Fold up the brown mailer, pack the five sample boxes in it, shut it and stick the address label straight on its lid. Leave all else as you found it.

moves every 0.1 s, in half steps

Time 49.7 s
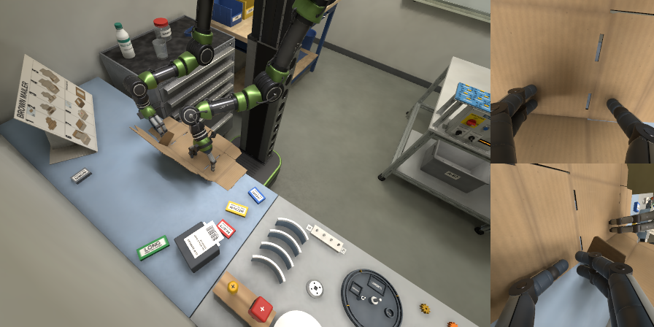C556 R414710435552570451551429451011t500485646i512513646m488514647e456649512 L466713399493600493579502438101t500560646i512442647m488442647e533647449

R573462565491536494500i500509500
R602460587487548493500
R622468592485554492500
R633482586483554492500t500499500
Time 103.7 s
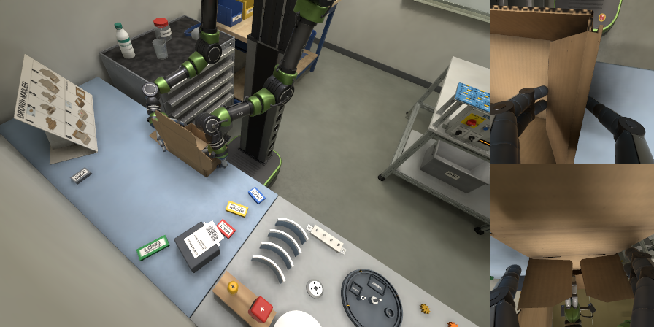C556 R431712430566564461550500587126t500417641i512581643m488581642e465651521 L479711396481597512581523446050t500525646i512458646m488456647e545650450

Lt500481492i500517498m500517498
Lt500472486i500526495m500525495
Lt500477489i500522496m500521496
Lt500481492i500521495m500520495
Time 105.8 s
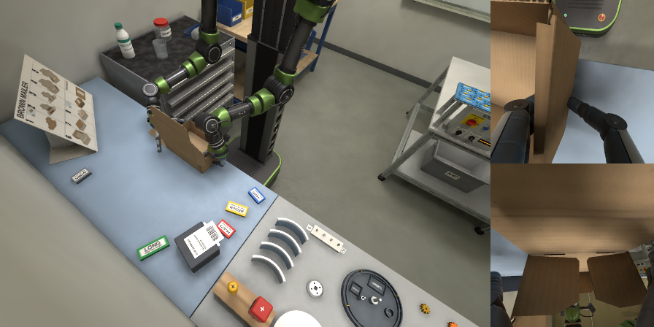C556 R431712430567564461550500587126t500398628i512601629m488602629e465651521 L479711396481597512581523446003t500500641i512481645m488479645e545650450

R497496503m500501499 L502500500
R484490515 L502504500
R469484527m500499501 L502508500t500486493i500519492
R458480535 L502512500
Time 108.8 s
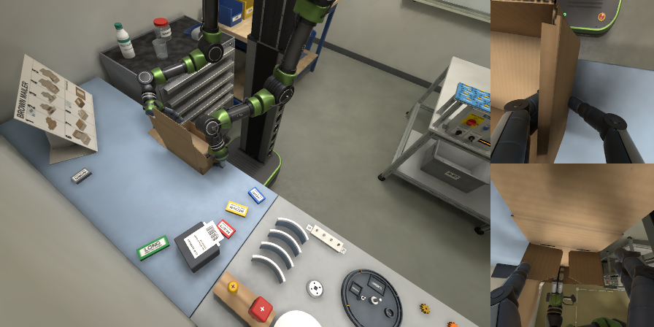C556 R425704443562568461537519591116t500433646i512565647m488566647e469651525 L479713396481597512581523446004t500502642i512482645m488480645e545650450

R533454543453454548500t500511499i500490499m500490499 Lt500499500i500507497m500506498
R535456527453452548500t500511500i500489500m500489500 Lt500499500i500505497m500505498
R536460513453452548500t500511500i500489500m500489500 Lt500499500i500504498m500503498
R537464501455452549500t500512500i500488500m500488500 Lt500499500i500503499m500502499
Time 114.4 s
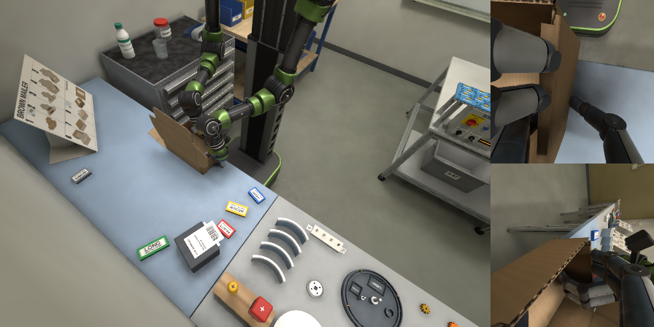C556 R480704412560550438536413465042t500474645i512534648m488534648e470651524 L479714396481597512581523446006t500503644i512481646m488479646e544649449

Ri500482496m500483497
Ri500481496m500481497
Ri500479495m500479496
Ri500477495m500478496
Ri500476494m500476495
Ri500475494m500475495
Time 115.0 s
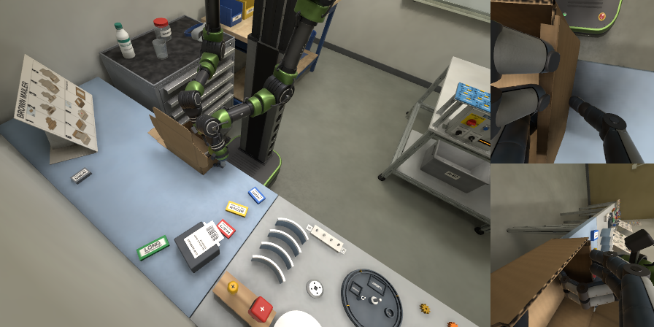C556 R480704412561550438536413465041t500474645i512533647m488532648e470651524 L479714396481597512581523446006t500503644i512481646m488479646e544649449

Ri500473493m500474494
R499510504i500473493m500473494 L500498500t500499500i500502500m500502500
R500494500i500472492m500473493 L500496500t500499500i500501500m500501500
R500478498i500472492m500473493 L500494500t500502500i500498500m500498500
R500466500i500474491m500476492 Lt500503500i500497500m500497500
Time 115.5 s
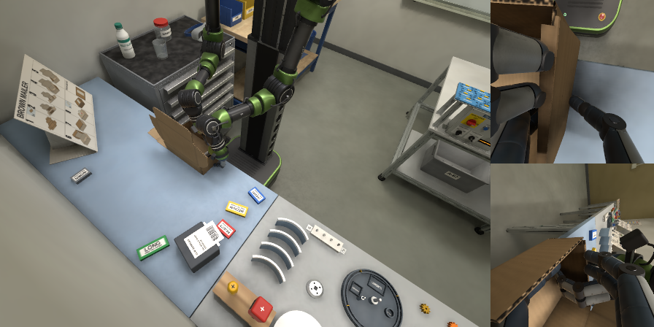C556 R480702411560550438535413465030t500474645i512521646m488522647e470652524 L479713396481597512581523446008t500504645i512480646m488478646e544650449

R499466504i500480493m500481493 Lt500504500i500496500m500496500
R499476506i500488496 Lt500511501i500494500m500494500
Ri500504502m500510504 Lt500515501i500494500
Ri500514506m500519506 Li500498500m500498500
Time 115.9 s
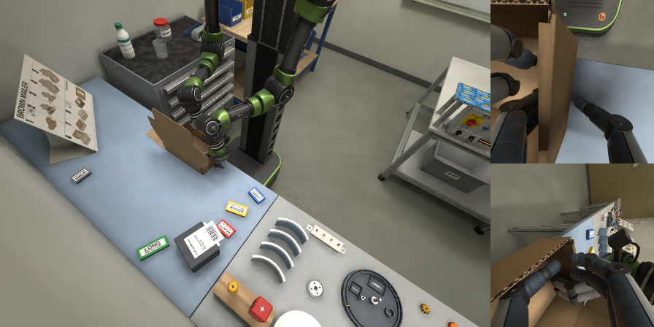C556 R479698411560551438536414463012t500474645i512504640m488504640e470652524 L479713395481597512581523446019t500511645i512475646m488473646e545650450

Ri500516506m500519506 Lt500508500i500502500m500502500
Ri500515504m500512503 Lt500504500i500505500m500505500
Ri500510502m500506501 Lt500504500i500506500m500506500
Lm500506500
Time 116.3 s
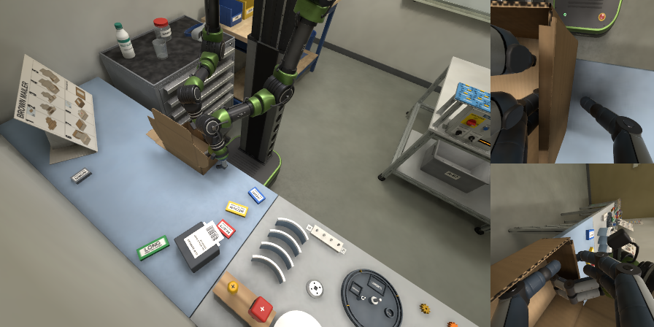C556 R479698411560552439536414463031t500474645i512522646m488523647e470651524 L479713396481597512581523446027t500520645i512477647m488475646e545650450

hold
L501502502t500503501m500502500
hold
Lt500503501
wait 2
R483478510500498500500t500491500i500509500m500508500
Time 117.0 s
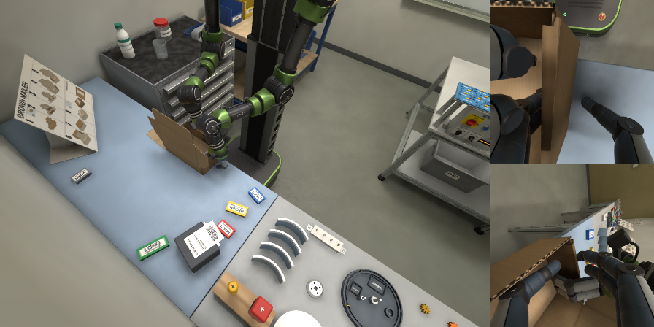C556 R479698412560552439536414463033t500474645i512524647m488525647e470651524 L479713396481597512581523446026t500522645i512479646m488478646e545650450

R464454520500496500500t500483500i500517500m500517500
R450436529500494500500t500483500i500517500m500517500 L497492505
R449434539498498500500i500512500 L489480510
R464442570494520501500 L489454510t500503501
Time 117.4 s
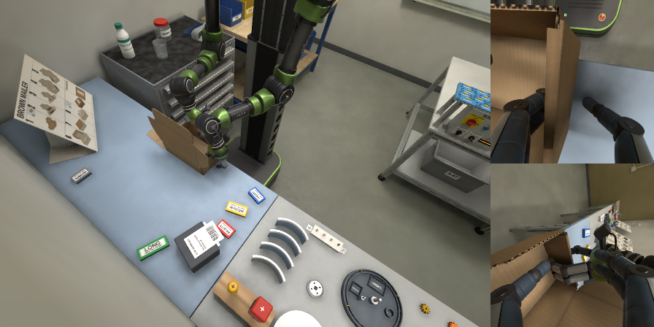C556 R472689415561551440537414464065t500458645i512540647m488541647e470652525 L478712396481597512581523446028t500524646i512479646m488479646e544650450

R483456605488544499500 L492430506t500499500
R488482625482564500500 L499412504t500498500
R484510626478574499500 L501408504
R470544612475578500500 L489408510501504513500
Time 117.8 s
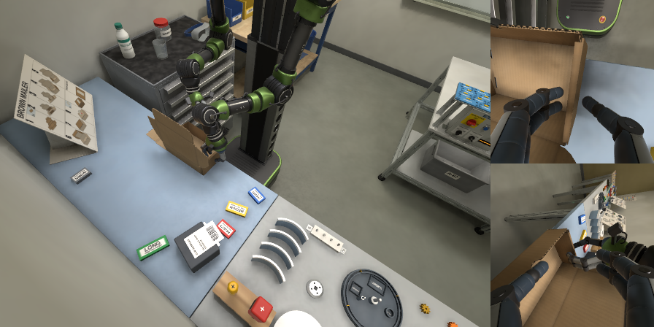C556 R469684430544547423527412462069t500456645i512542647m488542647e480648552 L477701397481597512581523446027t500523646i512479646m488479646e544649449

R462570598475580500500 L471418516503508523500
R453592583475578500500 L451448533508508527500
R451604574475576502500 L436482550511506521500
R454602563477566503500 L434508558513504514500
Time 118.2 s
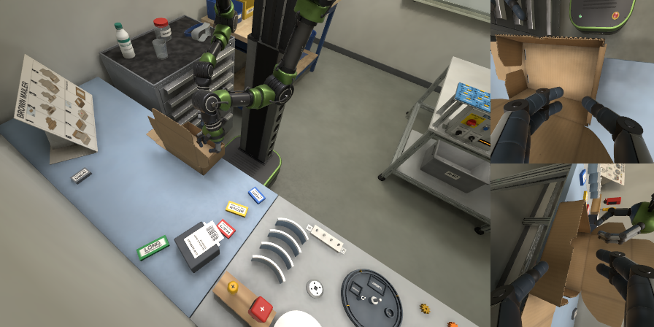C556 R461696446504535407511407465069t500456645i512542647m488542647e484638573 L472689401470594515576533444026t500522646i512479646m488479646e544649450

R460592554479556501500 L439520555515502508500
R464584545482550500500 L447526549515500506500
R468582539484546500500 L460536536512498503500
R469580536484546500500 L476546523
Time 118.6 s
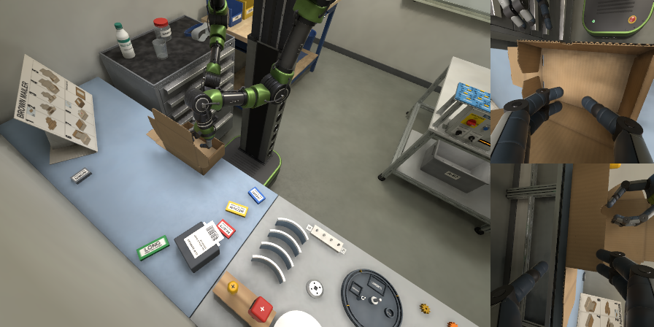C556 R452713456469523408501403475069t500456645i512542647m488542647e473637576 L460693410466591523574541447026t500522646i512479646m488479646e540649449

R467580535484546500500 L487554511
R463582534481548502500 L492558506
R457590539479554501500 L494564507
R456588537477554501500 L494566507
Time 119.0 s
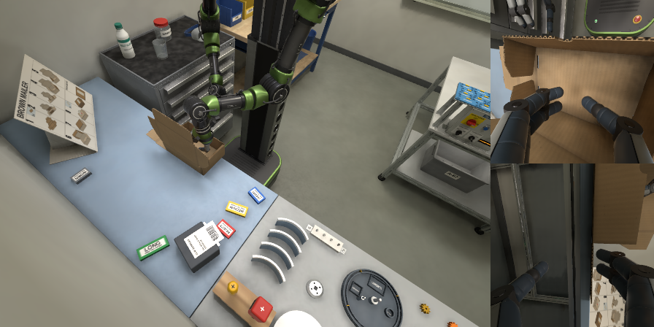C556 R445728462445515417496401485069t500456645i512542647m488542647e462642566 L458703412466591524574542448026t500522646i512479646m488479646e539649449

R469560527482540500500 L497558505
L501546504
L508526510500502502500
L513512515500504502500
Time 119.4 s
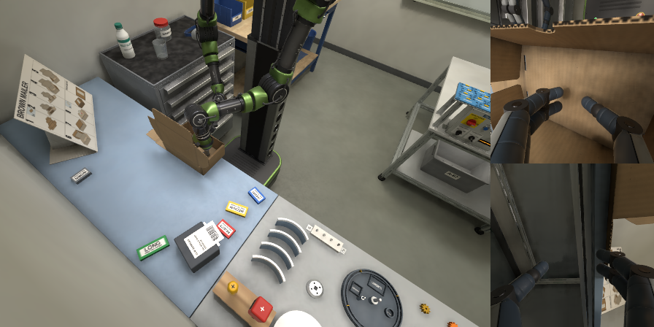C556 R441735465432508427494400494069t500456645i512542647m488542647e460646556 L457711413466591525574542448026t500522646i512479646m488479646e539649450

L516506520
L516506520500504500500
L513512515t500503501
L510516511t500504501
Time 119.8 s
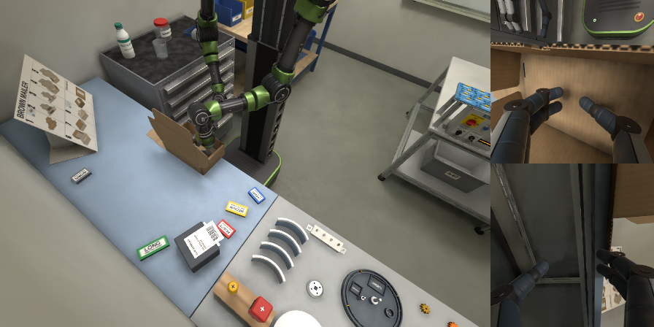C556 R441735466432508427494400494069t500456645i512542647m488542647e460646556 L459712415466591525573542446022t500518644i512479646m488479646e542649451

L507516506t500506501
Lt500508502
Lt500510503
Lt500512504
Lt500513504
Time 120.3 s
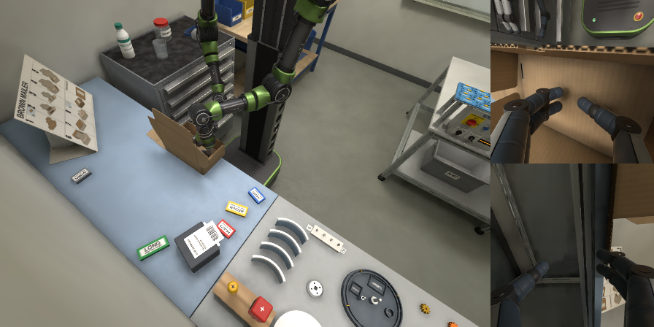C556 R441735465432508427494400494069t500456645i512542647m488542647e460646556 L460712415466591524572542445020t500516643i512479646m488479646e542649451

Lt500514505
R499500498 L506510510t500515505
R495500495 L509506513t500516505
R492500490500498500500 L514508518t500517505
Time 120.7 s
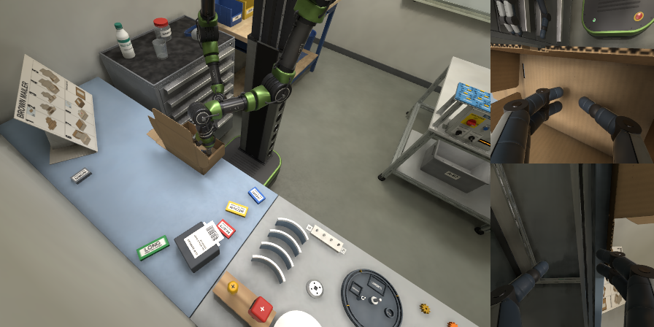C556 R440735465432508427494400494069t500456645i512542647m488542647e461646556 L460712416466591524572542445022t500518644i512479646m488479646e542649452

R490498489 L518508521t500517505
R490498489 L518512521t500517504
R490498489500498500500 L518516519t500517504
R490498489 L515518516t500517503
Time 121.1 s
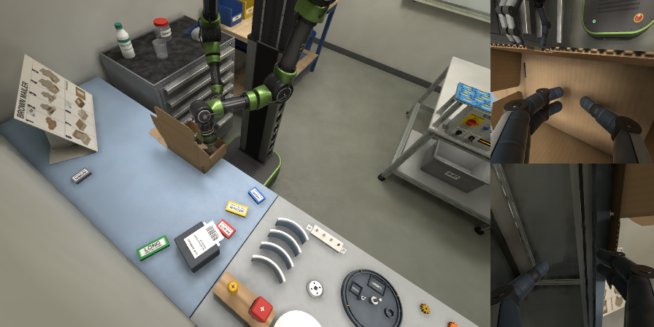C556 R439735463433509426494400494069t500456645i512542647m488542647e465646556 L461711418465591524572542445024t500520645i512479646m488479646e544650453

R490498489500496500500
R492498492 Lt500518503
R495498495 L510518509t500519504
hold
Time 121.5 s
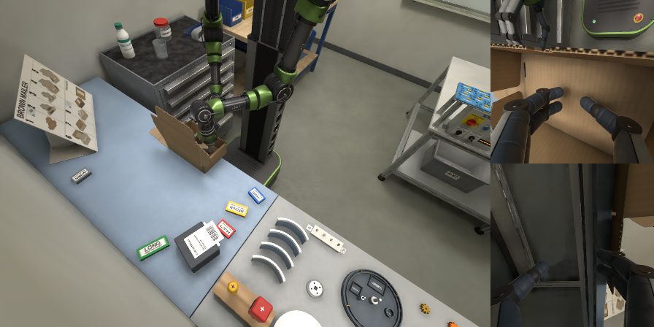C556 R437735462434509425494400494069t500456645i512542647m488542647e468646557 L461711418465591524572542445024t500520645i512479646m488479646e545650453

hold
R500500498 Lt500520504
R497500489500502500500
R491500477500504500500 Lt500521504
R487498468
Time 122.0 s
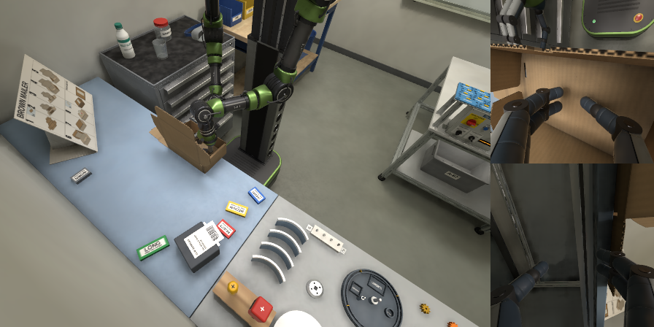C556 R436735460433508426494400494069t500456645i512542647m488542647e469647555 L461711418465591524572542445024t500520645i512479646m488479646e545650453

R485498468500504500500
R489500477 Lt500522504
R494496490502502499500
R495482505512500493500 Lt500523504
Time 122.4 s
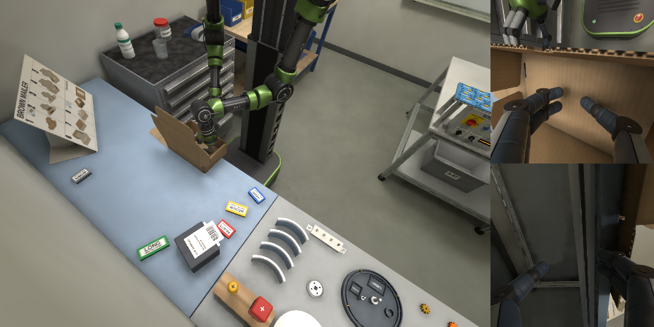C556 R434735456432509427494400494069t500456645i512542647m488542647e470648552 L461711418465591524572542445024t500520645i512479646m488479646e545650453

R494462517521498482500
R493450521528492478500
R495450519530486477500 Lt500524504
R499452514530480477500i500503500
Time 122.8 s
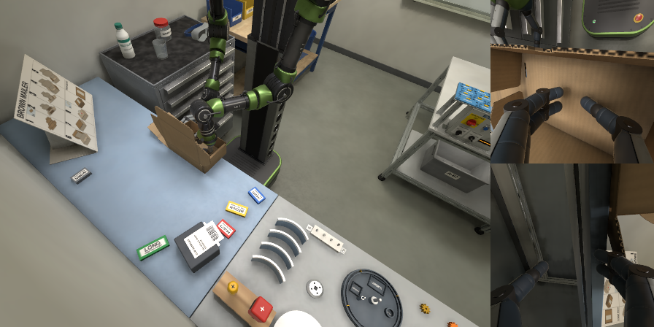C556 R433729459436526428484404479067t500456645i512539647m488542647e477644562 L461711418465591524572542445025t500521645i512479646m488479646e545650453

R500450510531474475500i500505500
R498446508533468473500i500506500
R497440503535460476500i500507500 Lt500524503
R496434499534452479500i500507499
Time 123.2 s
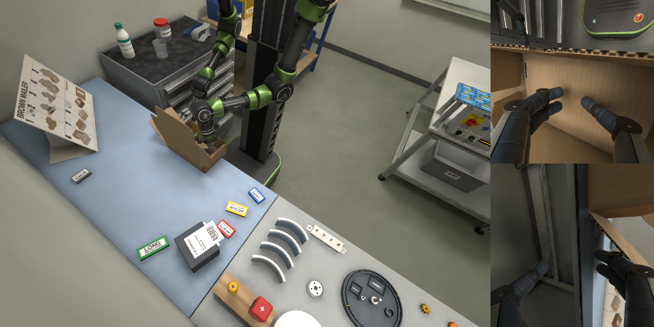C556 R433721462453549426475413458068t500456645i512540647m488542647e491641564 L461711418465591524572542445025t500521645i512479646m488479646e545650453

R493428496533446483500i500507499
R491424494532442487500 Lt500524503
R490426489527438492500
R491434485520436495500 Lt500524503
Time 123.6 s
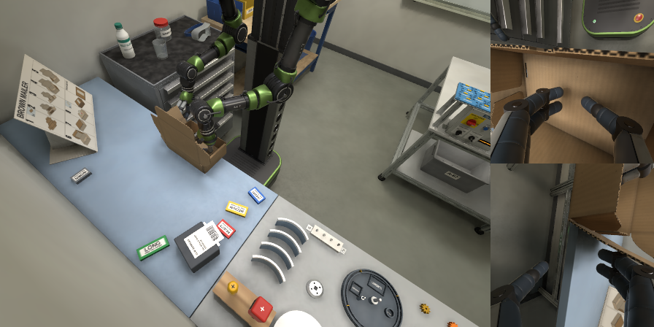C556 R432710461482564426486423437070t500456645i512545646m488542647e496644554 L461711418465591524572542445025t500522645i512479646m488479646e545650453

R491446479511436497500i500502500
R493456471502434499500i500501500
R494464466496434499500
R497468462492432498500i500500501 Lt500525503
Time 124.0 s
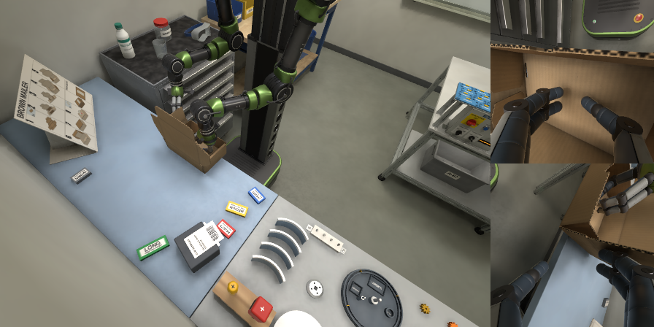C556 R431701456511567426510425434070t500456645i512545646m488542647e490648544 L461711418465591524572542445025t500522645i512479646m488479646e545650453

R497470460490434498500i500499500
R498470456491436496500
R502474449489440495500
R507478438489444493500
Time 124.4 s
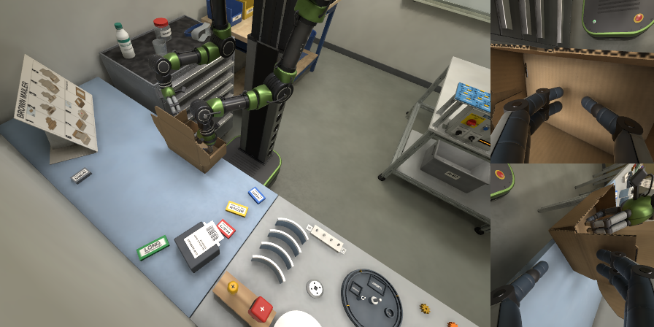C556 R431697449540562432531422446069t500456645i512543646m488542647e480651534 L461711418465591524572542445026t500522645i512479646m488479646e545650453

R513486431493448496500i500501501
R516496428503454505500
R519508432516462518500i500502501
R521518441529470532500
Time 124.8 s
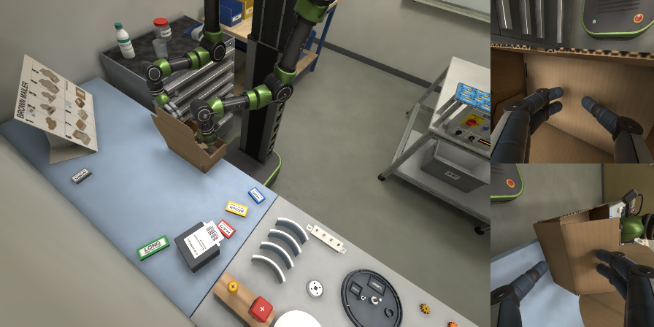C556 R433695438556563446546422457069t500456645i512542647m488542647e469651524 L461711418465591524572542445026t500522646i512479646m488479646e545650453

R520526453537478542500
R516532467541486549500i500502500
R509536482539494551500
R502540492535498550500i500499500
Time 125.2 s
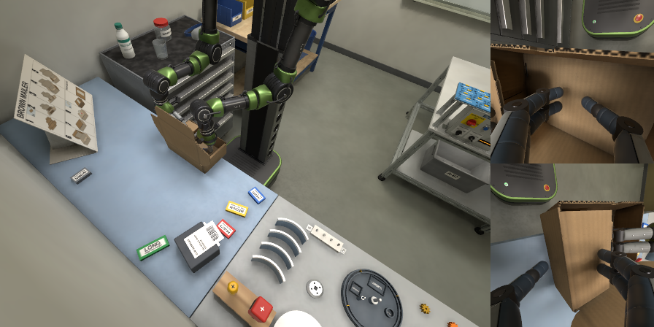C556 R435701433542585468567447448070t500456645i512544647m488543647e465651516 L461711418465591524572542445026t500522645i512479646m488479646e545650453

R490542506529500542500
R477544517523500532500
R472538522516500520500i500498500
Rm500498500
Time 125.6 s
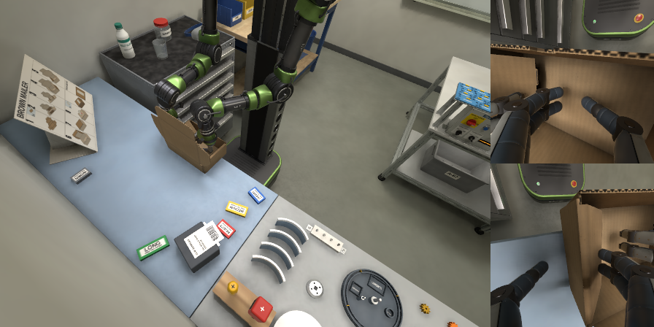C556 R432708435524595481576470443071t500456645i512545647m488545646e466651514 L461711418465591524572542445026t500522645i512479646m488479646e545650453

Ri500497500 Lt500525503
R497504503501500502500m500497500
hold
Ri500496499
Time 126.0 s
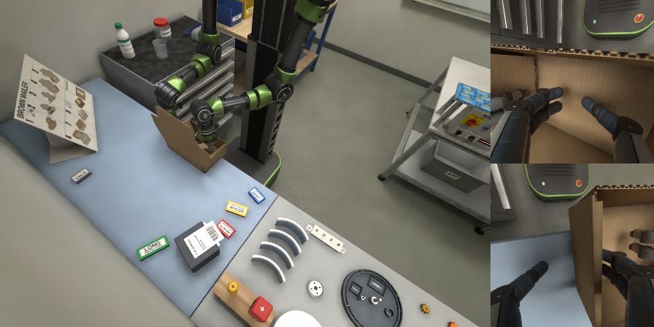C556 R431709436522596483577472442071t500456645i512544647m488544646e466651514 L461711418465591524572542445026t500522645i512479646m488479646e545650453

Rt500504500i500499500m500499500
R496502499501502502500t500505500i500501500
R491504496503502505500t500505500i500501500m500500501
R488506491504500507500t500505500m500499500
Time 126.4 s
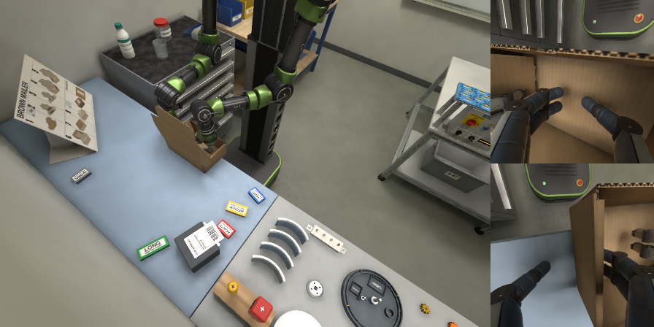C556 R430710436521596484577473442068t500460645i512546647m488546647e466651514 L461711418465591524572542445026t500522645i512479646m488479646e545650453

R490504489504500507500t500505500m500499500
R498504489505500505500t500505500i500499500m500500499
R506502491t500505500m500501500
R508500494t500505500i500499500m500500501
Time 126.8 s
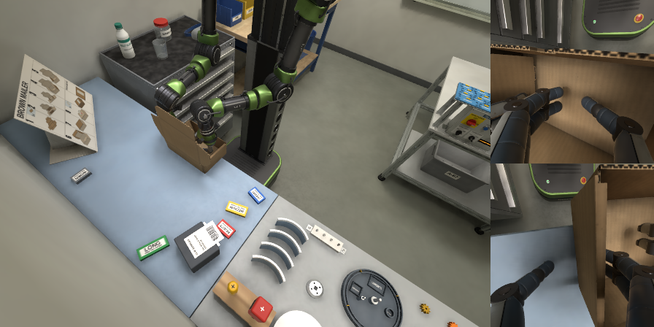C556 R429710434518597486578477441064t500466645i512547646m488547646e465650511 L461711418465591524572542445026t500522645i512479646m488479646e545650453

Rt500505500m500499500
R502500499t500505500i500499500m500499500
Rt500505500m500501500
Rt500505500m500501500 Lt500526503
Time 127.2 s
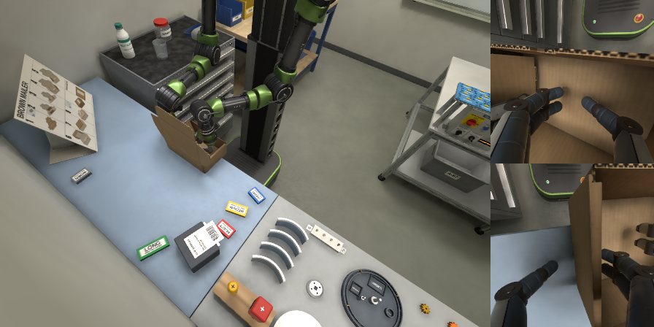C556 R430710433518597486578477441059t500471645i512547646m488548647e465650511 L461711418465591524572542445026t500522645i512479646m488479646e545650453

Rt500505500
Rt500505500
Rt500505500
Rt500505500
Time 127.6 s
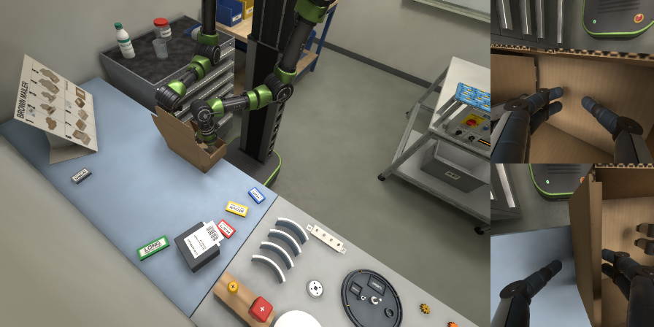C556 R430710433518597486578477441054t500477645i512548646m488549647e465650511 L461711418465591524572542445026t500522645i512479646m488479646e545650453

Rt500505500
Rt500505500
Rt500505500
Rt500505500
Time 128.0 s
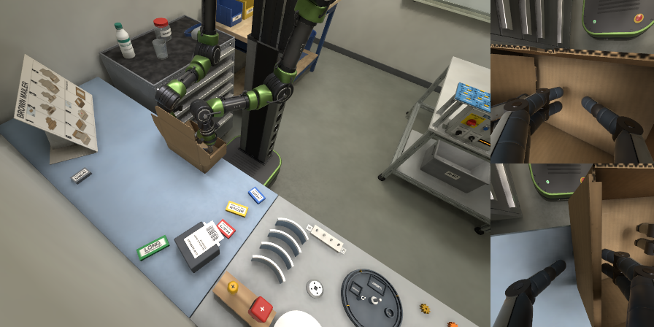C556 R430710433518597486578477441048t500483645i512548646m488549647e465650511 L461711418465591524572542445026t500522645i512479646m488479646e545650453

Rt500505500
Rt500505500
R500500502t500505500
R495500505t500505500
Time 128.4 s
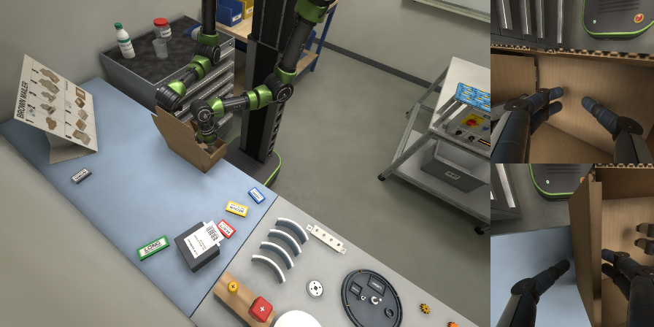C556 R430710433518597486578477441042t500489645i512548646m488549647e465650511 L461711418465591524572542445026t500522645i512479646m488479646e545650453

R492500506t500505500i500499500
R492500508t500501500
Rt500506497i500492500m500493500
Rt500514492i500483500m500484500
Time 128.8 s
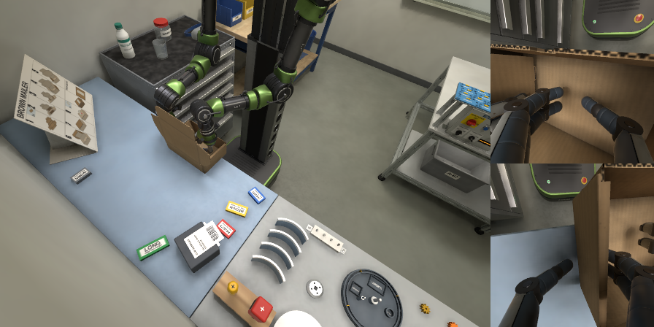C556 R428711434518597486578477441039t500493645i512549646m488550646e465650511 L461711418465591524572542445026t500522645i512479646m488479646e545650453

Rt500523485i500474498m500475498
Rt500520486i500476497m500477497
Rt500516491i500476496m500477496
Rt500511495i500477495
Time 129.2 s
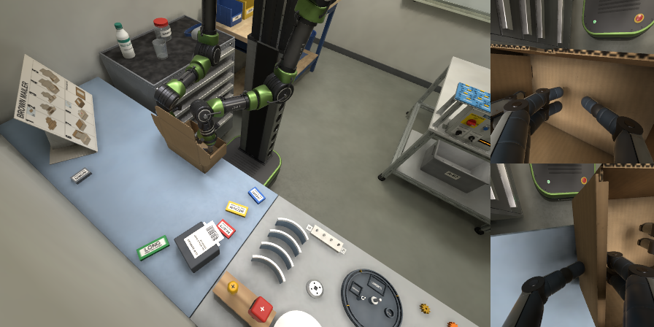C556 R429711434518597486578477441012t500509636i512538646m488538646e465650511 L461711418465591524572542445026t500522645i512479646m488479646e545650453

Rm500479496
Rt500513493i500478495m500480495
Rt500513492i500482496m500483496
hold
